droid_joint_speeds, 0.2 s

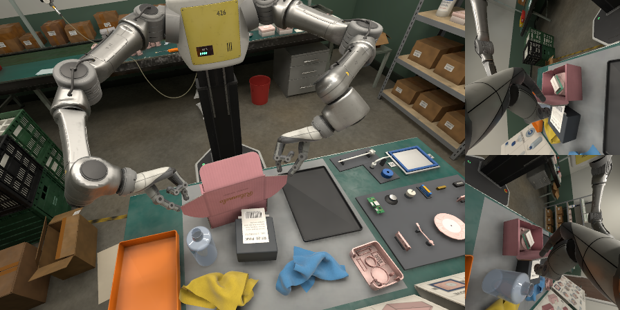R joints 74 49 -92 48 -25 78 23, 730 -211 208, 37 44 -82, -77 64 0, 10, tips 15 31 134, 16 68 136, 7 47 80, -11 44 71. L joints 67 51 -61 88 119 -57 -105, 700 106 210, 45 -37 -81, 64 77 0, 7, tips 16 -34 134, 17 -68 136, 7 -47 80, -11 -43 71. Torso joints 787. Base. Camera 1095 -90 733, -69 7 -72, 20 98 -9

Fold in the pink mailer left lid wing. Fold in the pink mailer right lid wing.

[-0.04, -0.04, 0.00, 0.01, -0.01, -0.06, -0.01, 0.95, 0.007, 0.009, 0.005, 0.006, -0.017, 0.000, 0.000, 0.000, 0.000, 0.000, 0.000, 0.000, 0.04, -0.05, -0.13, -0.05, 0.04, 0.10, -0.07, 0.99, 0.003, -0.013, 0.000, 0.005, 0.015, 0.000, 0.000, 0.000, 0.000, 0.000, 0.000, 0.000, -0.001, 0.000, 0.000, 0.00]
